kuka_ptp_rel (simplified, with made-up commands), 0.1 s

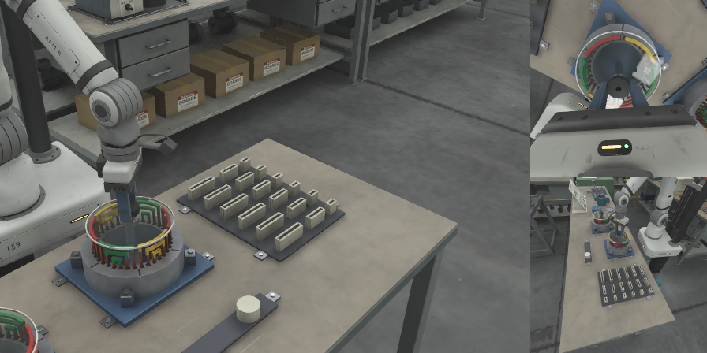R joints -18 4 129 0 47 -28, 404 112 1005, 0 0 -100, 72 -70 0, 38. Torso joints 485. Camera 1246 -345 1675, -60 59 -54, 68 73 3

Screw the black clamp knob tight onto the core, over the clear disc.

PTP_REL {A1 -0.02, A2 -0.03, A3 0.04, A4 0.01, A5 -0.04, A6 11.04}
GRIP(28.2)
